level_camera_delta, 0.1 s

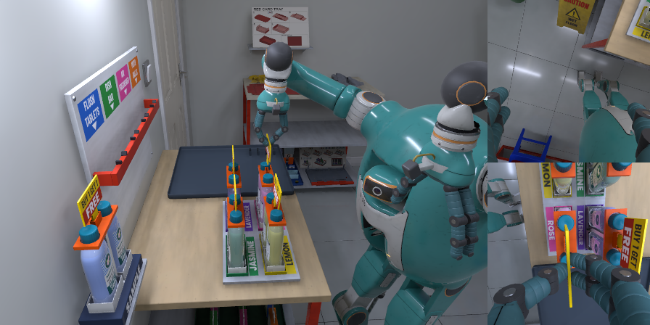R 74 394 870, -7 100 0, -100 -7 -6, 0, tips 0 -8 145, 12 8 146, -12 7 147. L 319 361 457, 0 100 0, -31 0 95, 126, tips 0 75 145, 12 -74 147, -12 -74 147. Base. Camera 676, 0 47 88, 100 0 0

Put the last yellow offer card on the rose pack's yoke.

R499506497499500500500t500509496i500493497m500493497 L500500501 B500500500
